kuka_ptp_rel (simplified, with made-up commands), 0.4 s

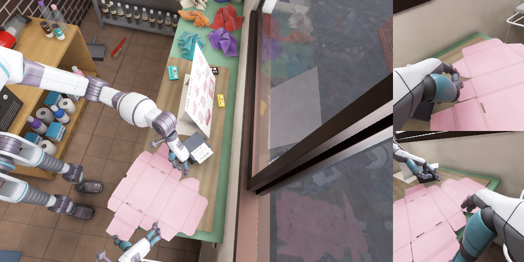R joints 24 37 -16 102 73 -69 8, 587 -180 881, -32 53 -79, 91 40 -10, 119, tips 22 -24 146, 30 140 147, 6 141 148. L joints 36 28 -25 98 43 -76 18, 686 146 873, -20 -24 -95, -96 26 14, 0, tips 44 -96 117, 40 -136 150, 7 -50 80. Torso joints 550. Base. Camera 734 -186 1949, 3 44 -90, 98 14 11

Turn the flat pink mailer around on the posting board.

R: PTP_REL {A1 0.15, A2 -0.19, A3 -0.01, A4 -0.40, A5 0.31, A6 -0.04, A7 -0.27}
L: PTP_REL {A1 0.10, A2 -0.07, A3 0.00, A4 -0.45, A5 0.10, A6 0.16, A7 -0.24}
